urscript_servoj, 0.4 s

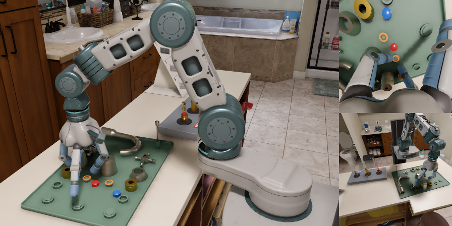R joints 16 -30 19 109 0 53 -7, 576 41 46, 0 0 -100, 94 35 0, 24, tips 0 -22 157, 124 0 138, 0 22 157, -124 0 138. Torso joints 584. Base. Camera 83 696 589, 31 -85 -43, -94 -34 -1
servoj([0.2768, -0.5155, 0.3240, 1.9005, -0.0008, 0.9186, -0.1197])
rq_move(216)
set_thumb([0.000, -0.022, 0.157])
set_index([0.124, 0.000, 0.138])
set_middle([0.000, 0.022, 0.157])
set_ring([-0.124, 0.000, 0.138])
set_torso([0.584])
set_base([0.000, 0.000, 0.0000])

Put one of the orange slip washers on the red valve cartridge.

servoj([0.2778, -0.5170, 0.3582, 1.9164, -0.0006, 0.8688, -0.1277])
set_ring([-0.123, 0.000, 0.138])
set_base([0.000, 0.000, -0.0001])
